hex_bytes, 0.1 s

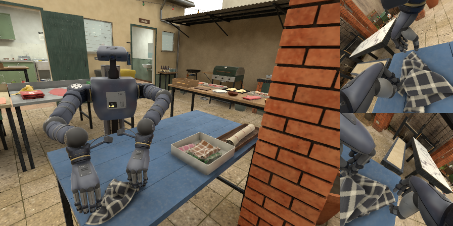R -231 472 443, 2 100 -4, 58 -5 -81, 34, tips 15 22 124, 22 72 126, 4 71 125, -13 72 122, -27 73 110. L -116 472 529, -1 100 -6, 14 6 99, 0, tips 13 -43 123, 21 -49 125, 3 -48 126, -12 -47 122, -28 -49 110. Base. Camera 529, 1 32 95, 100 -4 0

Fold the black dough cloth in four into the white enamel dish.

81B8268168038047C0A7B800800800800800800800800800800800800800800800800800800800800800FFF800800800800800800800800800800800800800800800800800800
